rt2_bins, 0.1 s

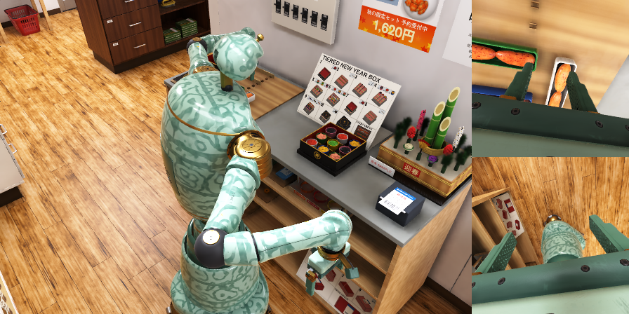R 165 -547 159, 1 0 -100, -94 -34 -1, 110. L 398 646 123, 0 -1 -100, 36 -93 1, 52. Base. Camera -238 -1050 1112, 24 73 -65, 94 -34 -4

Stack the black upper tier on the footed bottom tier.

0 128 128 128 128 128 128 0 127 130 128 129 128 129 135 128 128 128
